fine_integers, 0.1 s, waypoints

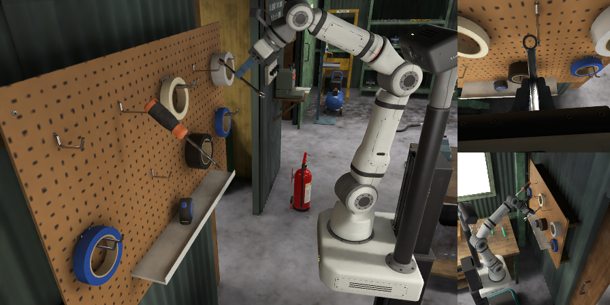R 440 71 413, 71 -4 -70, -8 -100 -3, 12. Camera 267 1041 641, 20 -87 -44, -98 -20 -4
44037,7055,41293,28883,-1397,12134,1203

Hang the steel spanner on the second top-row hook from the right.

44639,5939,40152,28935,-1646,12075,0
